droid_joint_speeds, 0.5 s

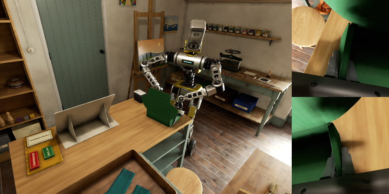R joints 78 30 -111 94 42 -60 92, 524 -132 36, 50 -6 -86, -11 -99 0, 8. L joints 74 25 -106 84 46 -53 73, 548 96 25, 48 -6 -87, -11 -99 0, 9. Torso joints 458. Base. Camera 1580 476 845, -74 -46 -48, -55 84 4

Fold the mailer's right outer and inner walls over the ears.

[-0.06, -0.18, -0.10, -0.21, -0.02, -0.08, -0.02, 0.93, 0.00, -0.01, 0.00, -0.02, 0.01, 0.01, -0.01, 0.94, 0.000, 0.000, 0.000, 0.000]
